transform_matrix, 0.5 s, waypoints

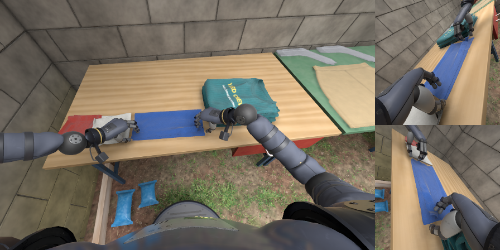R 482 -109 825, 11 13 -98, 62 76 17, 34, tips 15 22 124, 23 72 126, 6 72 125, -10 40 65, -22 40 59. L 469 208 827, 24 -22 -95, -70 64 -33, 34, tips 15 -22 124, 23 -71 125, 6 -71 125, -10 -40 66, -22 -40 59. Base. Head -5 55. Camera 122 -6 1371, 57 -5 -82, -9 -100 0
right matrix: -0.773 0.625 0.108 0.482 0.634 0.762 0.134 -0.109 0.001 0.173 -0.985 0.825; gripper: 0.034; thumb: 0.015 0.022 0.124; index: 0.023 0.072 0.126; middle: 0.006 0.072 0.125; ring: -0.010 0.040 0.065; little: -0.022 0.040 0.059
left matrix: -0.676 -0.697 0.240 0.469 -0.737 0.639 -0.220 0.208 0.000 -0.326 -0.945 0.827; gripper: 0.034; thumb: 0.015 -0.022 0.124; index: 0.023 -0.071 0.125; middle: 0.006 -0.071 0.125; ring: -0.010 -0.040 0.066; little: -0.022 -0.040 0.059
base: 0.000 0.000 0.000
head: -0.087 0.960

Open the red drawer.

right matrix: -0.773 0.624 0.113 0.481 0.634 0.761 0.138 -0.112 0.000 0.179 -0.984 0.829; middle: 0.006 0.071 0.125; ring: -0.010 0.040 0.066; little: -0.021 0.039 0.060
left matrix: -0.676 -0.692 0.254 0.468 -0.737 0.634 -0.234 0.210 0.001 -0.345 -0.939 0.832; middle: 0.006 -0.072 0.125; ring: -0.010 -0.040 0.065; little: -0.021 -0.039 0.059
head: -0.085 0.960
